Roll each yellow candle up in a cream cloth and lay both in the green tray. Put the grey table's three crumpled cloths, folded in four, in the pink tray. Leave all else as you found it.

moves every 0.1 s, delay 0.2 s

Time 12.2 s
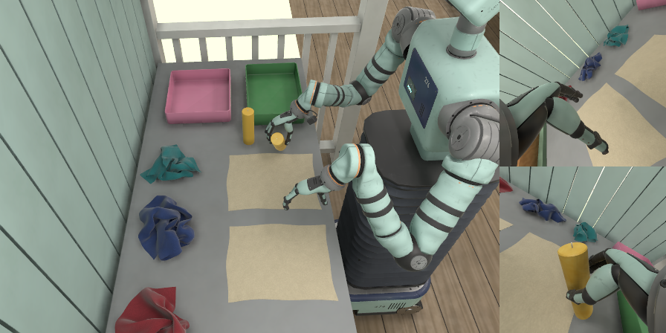C550 R524742476494598480401497516037t513515605i517565606m503565606e594732528 L536716397500600500600500504080t513510603i518411604m503410605e600724365

R501502483515497498500t500508499i500496500e477490486
R501502483515496498500t500511498i500494499e481491482
R501504483515496498500t500513498i500493499m501495498e486493477
R501504484515496498500t500512498
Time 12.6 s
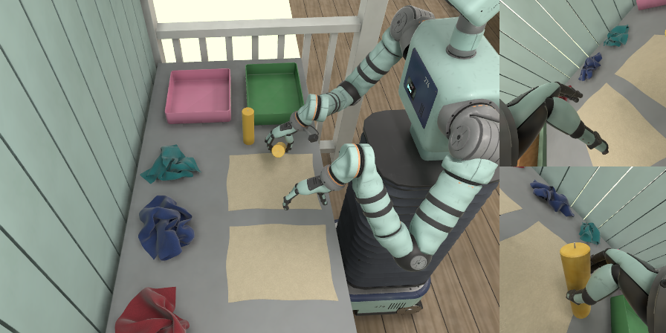C550 R524744469498600504401497510037t513515605i517565605m503565606e585728522 L536716397500600500600500504080t513510603i518411604m503410605e600724365

R501505485515496498500t500511498i500494499
R501505486515496498500m500495499
R501506487513497498500
R501509488511497499500t500513498i500493499
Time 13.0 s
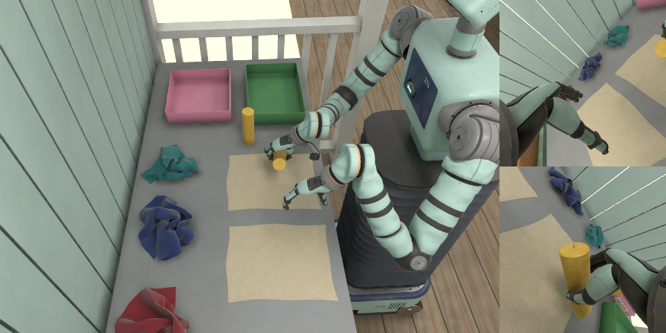C550 R524747462500596528400499503036t513515605i518564605m504564605e581726511 L536716397500600500600500504080t513510603i518411604m503410605e600724365

R501512489510497500500
R502516490508498500500e491492491
R502516492506498500500t500512498e489491495
R501513495505498500500e491492496
